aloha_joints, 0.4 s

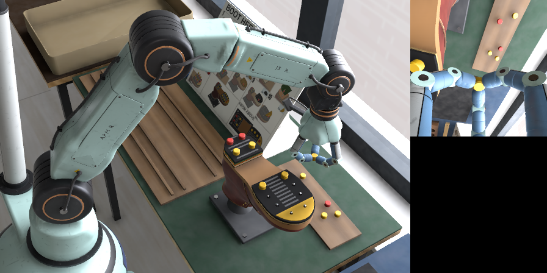R joints 18 22 84 3 65 -6, 500 -164 1037, 2 -1 -100, 97 -24 2, 11, tips 0 -14 131, 12 7 131, -11 6 131. Torso joints 249. Base. Camera -129 -738 1947, 35 60 -72, 86 -50 1
[0.321, 0.377, 1.470, 0.055, 1.128, -0.096, 0.08, 0.000, -0.014, 0.131, 0.012, 0.007, 0.131, -0.011, 0.006, 0.131, 0.249, 0.000, 0.000, 0.000]

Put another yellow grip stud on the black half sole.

[0.430, 0.233, 1.692, 0.076, 1.066, -0.315, 0.00, 0.000, -0.009, 0.128, 0.005, 0.003, 0.127, -0.004, 0.003, 0.126, 0.249, 0.000, 0.000, 0.000]
